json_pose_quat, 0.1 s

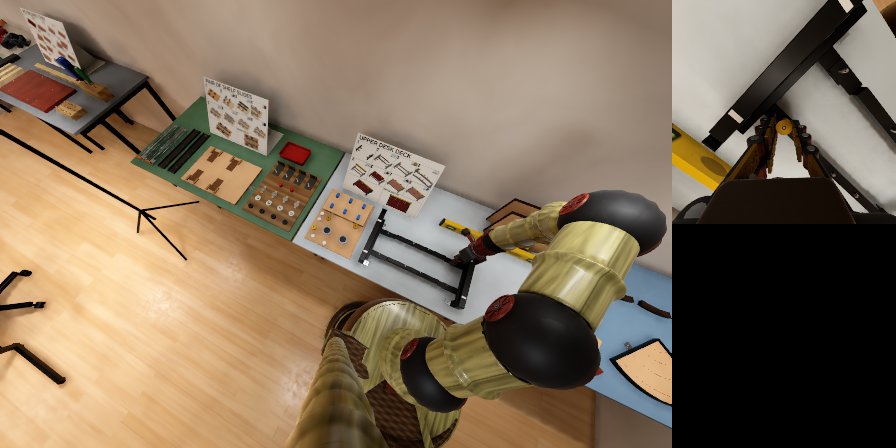R 497 -153 66, 0 0 -100, -74 67 0, 23. Base. Camera 33 216 1057, 36 18 -92, 44 -90 0
{"arm": {"position": [0.497, -0.153, 0.066], "rotation": [0.002, -0.405, 0.914, 0.000], "gripper": 0.023}, "base": [0.000, 0.000, 0.000]}

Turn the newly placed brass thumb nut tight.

{"arm": {"position": [0.496, -0.154, 0.066], "rotation": [0.003, -0.142, 0.990, 0.000], "gripper": 0.033}}
